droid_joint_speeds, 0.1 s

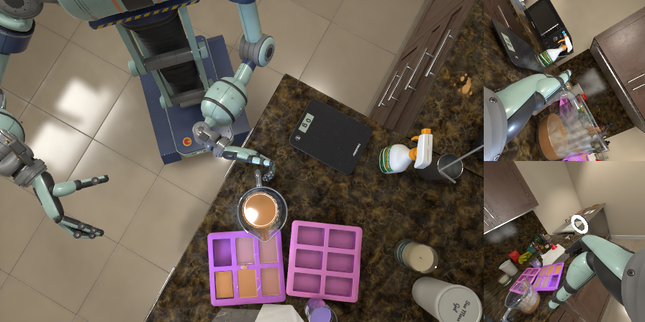R joints 28 48 -8 127 -123 63 -99, 547 -198 1198, 29 82 -49, 95 -31 4, 96, tips 15 -12 123, 21 106 124, 4 106 125, -13 107 122. L joints 20 12 -48 95 110 88 -3, 593 157 1005, 100 3 9, 3 -100 6, 0, tips 64 -96 80, 23 -80 105, 4 -84 111, -13 -78 106. Torso joints 486. Camera 608 105 1921, -10 3 -99, 27 96 1

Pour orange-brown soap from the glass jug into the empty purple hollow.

[0.01, -0.01, -0.01, 0.00, -0.01, 0.01, 0.01, 0.00, 0.000, 0.000, 0.000, 0.000, 0.000, 0.000, 0.000, 0.000, 0.000, 0.000, 0.000, 0.000, 0.07, -0.08, 0.02, -0.14, 0.00, -0.04, 0.02, 1.00, 0.000, 0.000, 0.000, 0.000, 0.000, 0.000, 0.000, 0.000, 0.000, 0.000, 0.000, 0.000, 0.000]
